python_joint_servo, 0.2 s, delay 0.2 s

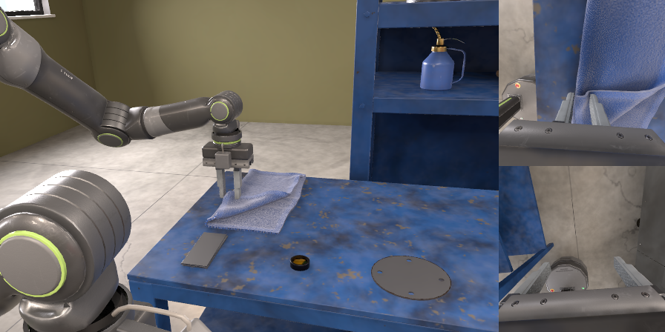R joints 48 11 68 13 -115 8, 641 -234 114, 0 0 -100, 0 -100 0, 110. L joints 17 42 85 42 -102 92, 488 476 29, 0 0 -100, 100 3 0, 26. Torso joints 835. Camera 830 -433 453, -29 89 -35, 96 29 -4
right.servo_j([0.842, 0.195, 1.184, 0.235, -2.003, 0.142])
right.gripper.move(0.110)
left.servo_j([0.302, 0.734, 1.475, 0.726, -1.787, 1.614])
left.gripper.move(0.026)
torso.move(0.835)

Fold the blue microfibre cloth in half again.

left.servo_j([0.304, 0.734, 1.474, 0.727, -1.788, 1.614])
left.gripper.move(0.017)
